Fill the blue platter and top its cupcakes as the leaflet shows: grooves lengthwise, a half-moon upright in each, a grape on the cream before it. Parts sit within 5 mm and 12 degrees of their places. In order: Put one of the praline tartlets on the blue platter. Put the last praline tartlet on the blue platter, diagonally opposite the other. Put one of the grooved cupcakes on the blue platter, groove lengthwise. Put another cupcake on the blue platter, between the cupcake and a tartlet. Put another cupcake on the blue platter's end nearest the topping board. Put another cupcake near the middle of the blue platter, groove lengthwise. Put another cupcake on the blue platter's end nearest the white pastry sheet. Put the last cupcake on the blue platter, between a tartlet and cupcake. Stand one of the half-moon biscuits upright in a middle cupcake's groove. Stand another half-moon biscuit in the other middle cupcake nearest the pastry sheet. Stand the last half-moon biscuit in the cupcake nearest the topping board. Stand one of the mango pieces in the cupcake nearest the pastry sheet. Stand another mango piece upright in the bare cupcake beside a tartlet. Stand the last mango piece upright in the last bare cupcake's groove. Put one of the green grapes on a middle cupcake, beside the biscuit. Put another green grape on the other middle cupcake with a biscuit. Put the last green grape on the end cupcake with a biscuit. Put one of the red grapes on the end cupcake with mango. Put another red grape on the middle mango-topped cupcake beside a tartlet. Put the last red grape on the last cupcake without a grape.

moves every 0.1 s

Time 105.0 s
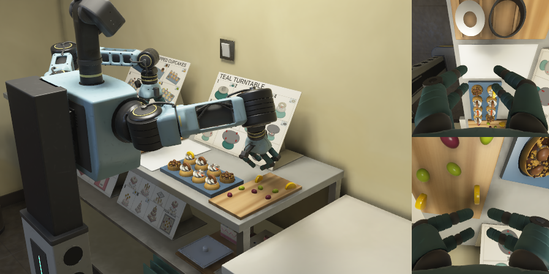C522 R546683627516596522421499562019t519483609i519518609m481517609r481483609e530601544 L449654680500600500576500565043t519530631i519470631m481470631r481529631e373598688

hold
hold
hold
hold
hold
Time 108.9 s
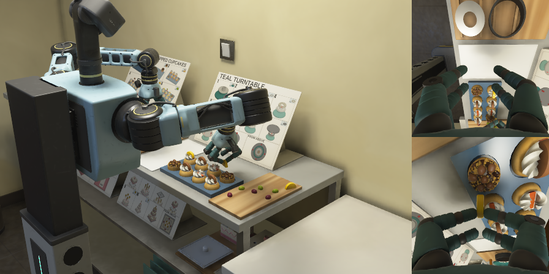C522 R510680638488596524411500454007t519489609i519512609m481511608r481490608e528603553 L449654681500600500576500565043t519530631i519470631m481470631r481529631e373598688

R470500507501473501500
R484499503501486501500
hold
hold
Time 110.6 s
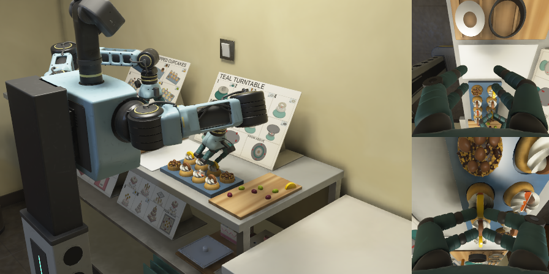C522 R502684640482596521424500435007t519489609i519512609m481511608r481490608e527606558 L449654681500600500576500565043t519530631i519470631m481470631r481529631e373598688

R500503499
hold
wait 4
Ri500500499
Rt500498500i500502500m500502500r500498500
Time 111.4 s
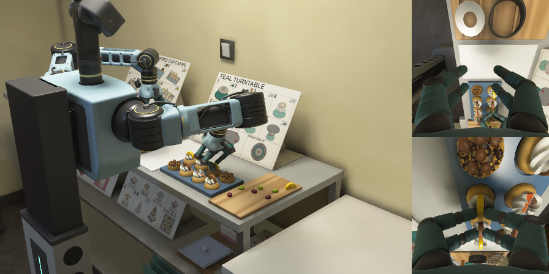C522 R502685640482596521424500435007t519489609i519512608m481511608r481490608e527607558 L449654681500600500576500565043t519530631i519470631m481470631r481529631e373598688

Rt500495500i500505500m500505500r500495500
Rt500494500i500505500m500505500r500494500
Rt500496500m500504500r500496500
Rt500498500
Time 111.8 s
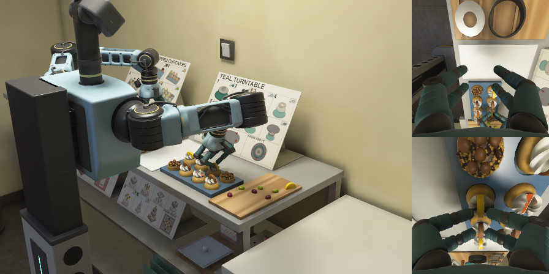C522 R502685640482596521424500435016t519484608i519516608m481515608r481485608e527607558 L449654681500600500576500565043t519530631i519470631m481470631r481529631e373598688

Rt500499500
R501496498500501500500
R503489497500503500500
R514485492500511500500r500499500
R530487485500524500500m500501501
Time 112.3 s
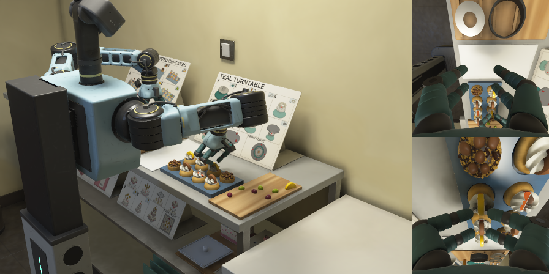C522 R504682640482596522422500438018t519483608i519517608m481516608r481484608e527605556 L449654681500600500576500565043t519530631i519470631m481470631r481529631e373598688

R548492478500537500500t500500501r500499501e509488469
R562496472500548500500i500500501
R569498469500554500500
R573499468500558499500m500501500
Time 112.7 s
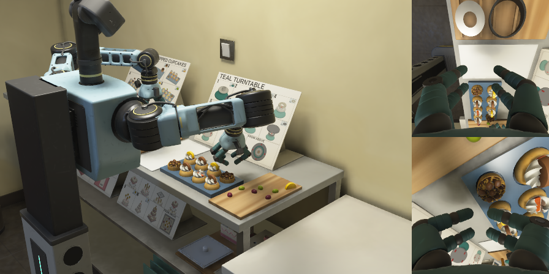C522 R522680632494596527402500481019t519483609i519517609m481517609r481483609e530602545 L449654681500600500576500565043t519530631i519470631m481470631r481529631e373598688

R574499467500559499500e503492474
R574499467500559499500
R575499468500559500500
R575499468500559500500
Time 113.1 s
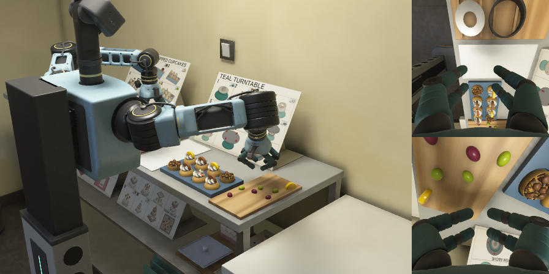C522 R547680622512596525411499546018t519483609i519517609m481518609r481483609e531600536 L449654681500600500576500565043t519530631i519470631m481470631r481529631e373598688

R572501470499556500500e500502503
R565503472499551499500e500503510
R551508478499540499500e499504512
R533514486499527498500
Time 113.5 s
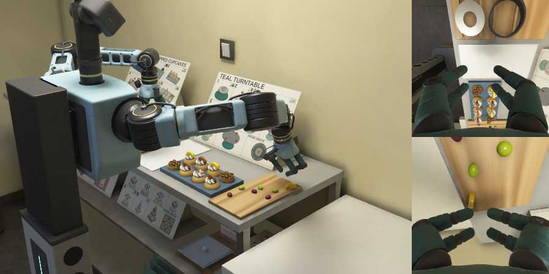C522 R569681612523596513452499588018t519483609i519517609m481518609r481483609e531601537 L449654681500600500576500565043t519530631i519470631m481470631r481529631e373598688

R517515493500514499500
R506510497500506499500
hold
hold
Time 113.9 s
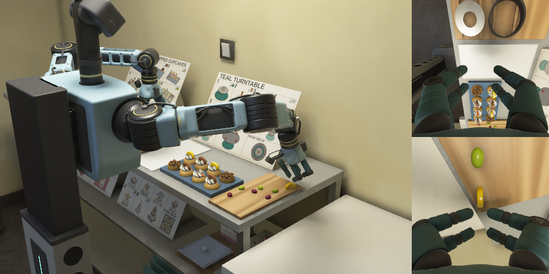C522 R574685610525596510464500593018t519483609i519517609m481518609r481483609e531603539 L449654681500600500576500565043t519530631i519470631m481470631r481529631e373598688

hold
R499500499
hold
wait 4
R498504500500497500500
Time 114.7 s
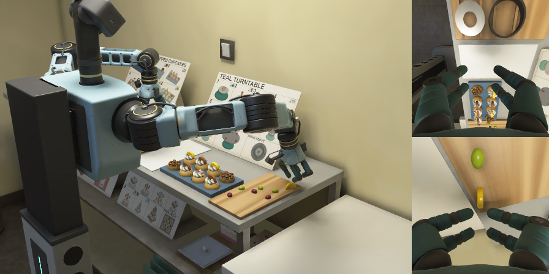C522 R574685610526596510464500593018t519483609i519517609m481518609r481483609e531603539 L449654681500600500576500565043t519530631i519470631m481470631r481529631e373598688

R497508501500495500500
R497512501500495500500
R498513500500496500500
R499510500
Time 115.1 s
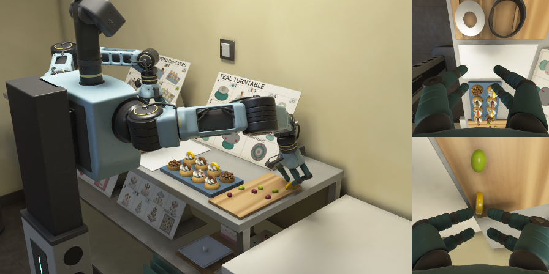C522 R573689611525596511459500591018t519483609i519517609m481518609r481483609e531605540 L449654681500600500576500565043t519530631i519470631m481470631r481529631e373598688

R499507499
R499504499
hold
hold
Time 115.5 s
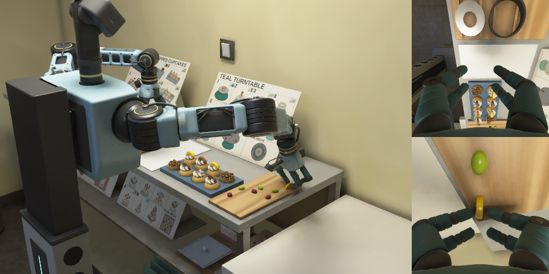C522 R573691611525596511458500591018t519483609i519517609m481518609r481483609e531606540 L449654681500600500576500565043t519530631i519470631m481470631r481529631e373598688

hold
Rt500505500i500495500m500495500r500505500
hold
Rt500505500i500495500m500495500r500505500
Rt500502500r500502500
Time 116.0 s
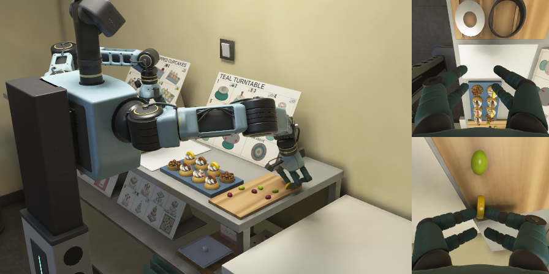C522 R573691611525596511458500591008t519488609i519513609m481513609r481488609e531606540 L449654681500600500576500565043t519530631i519470631m481470631r481529631e373598688

Rt500502499i500498499m500498499r500502499
Ri500498499r500502499
R499498499m500498499
R498490500500499500500
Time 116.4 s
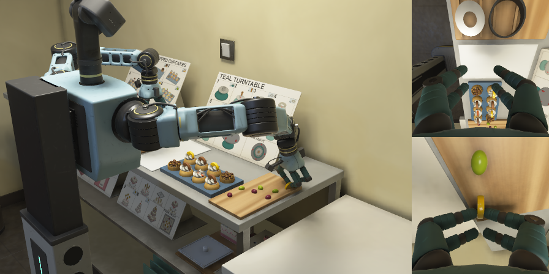C522 R573691611525596511458500591007t519489609i519512609m481511608r481489608e531606540 L449654681500600500576500565043t519530631i519470631m481470631r481529631e373598688

R494481500500497500500i500498499
R479472503500488500500
R462470506500477500500
R442477511500463500500e499483483
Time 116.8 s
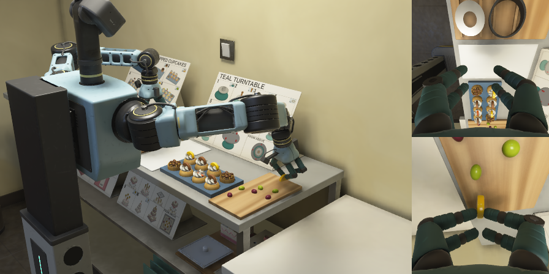C522 R568684612524596514449500586007t519489609i519511609m481510608r481490608e532602536 L449654681500600500576500565043t519530631i519470631m481470631r481529631e373598688

R428487513500454500500t500502500r500501500
R419496515500448500500
R416499516500446501500
R415500516500445501500e500500507
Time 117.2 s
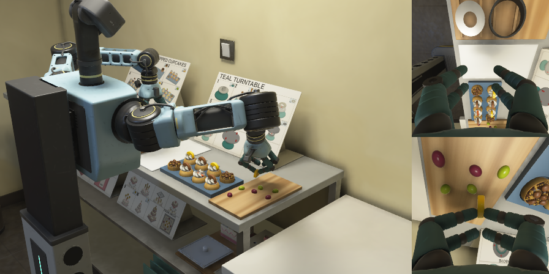C522 R540680618512596525408501540006t519489609i519512609m481510608r481490608e531599533 L449654681500600500576500565043t519530631i519470631m481470631r481529631e373598688

R415500516500445501500e499499516
R414500516500445501500
R414500517500445501500
R415500517500446501500
